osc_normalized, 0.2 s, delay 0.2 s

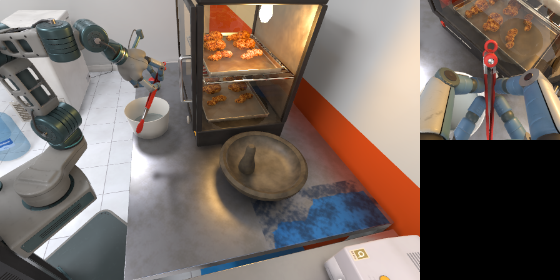R 507 -125 266, 66 -16 -74, -57 -74 -35, 19, tips 0 -20 152, 18 0 152, 0 19 152, -20 0 151. Camera -7 -674 670, 62 37 -69, 54 -84 4

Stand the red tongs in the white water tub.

[0.183, 0.118, 0.090, 0.044, -0.099, -0.099, 0.95, 0.000, 0.000, 0.000, 0.000, -0.006, 0.000, 0.000, 0.007, 0.001, -0.005, -0.006, 0.000]
